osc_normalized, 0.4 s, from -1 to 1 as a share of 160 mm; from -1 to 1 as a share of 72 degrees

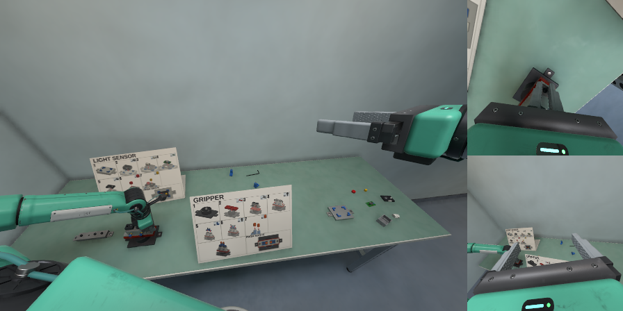R 437 -102 1507, 64 70 -32, 71 -69 -11, 110. L 364 471 934, -1 1 -100, -67 -74 0, 14. Base. Head 15 40. Camera 137 24 1638, 74 20 -64, 26 -96 0

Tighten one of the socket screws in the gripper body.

[0.000, 0.000, 0.000, 0.000, 0.000, 0.000, -1.00, -0.039, -0.015, -0.001, -0.005, 0.007, -0.669, 1.00, 0.000, 0.000, 0.000, 0.000, 0.000]
